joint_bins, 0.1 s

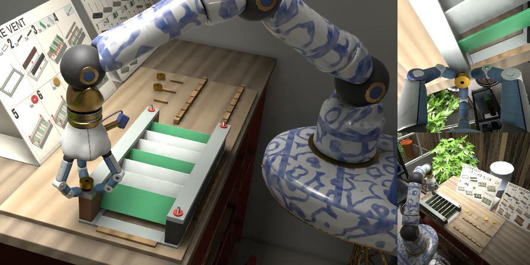R joints -34 50 7 67 -6 64 -85, 520 360 84, -1 -1 -100, -60 80 0, 31, tips 0 -24 133, 21 12 133, -20 12 133. Torso joints 536. Camera 147 1092 707, 19 -84 -51, -96 -28 9

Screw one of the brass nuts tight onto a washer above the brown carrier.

134 128 138 129 120 128 88 54 128 128 128 128 128 128 128 128 128 128
